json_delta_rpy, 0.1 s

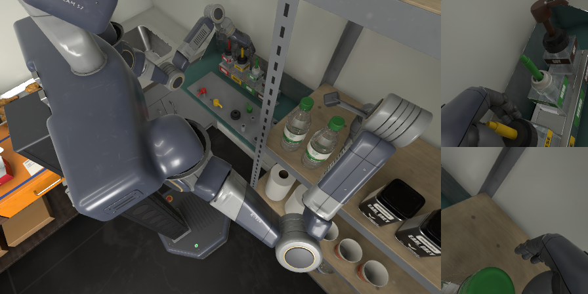R 493 -356 1230, 0 0 -100, 94 34 0, 96, tips 15 -12 123, 21 106 124, 4 106 125, -13 107 122, -28 104 102. L 596 250 1038, -1 0 -100, -84 55 1, 46, tips 14 -16 124, 25 -76 125, 6 -78 125, -10 -41 56, -22 -42 51. Base. Camera 59 -432 1744, 23 43 -87, 82 -57 -7

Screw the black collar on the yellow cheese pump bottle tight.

{"left": {"rotation": {"roll": 0.0, "pitch": 0.0, "yaw": 11.2}, "grip": 0.49, "ring": {"ring_x": 0.1, "ring_y": 0.5, "ring_z": 2.0}, "little": {"little_x": -0.5, "little_y": 0.6, "little_z": 2.2}}}
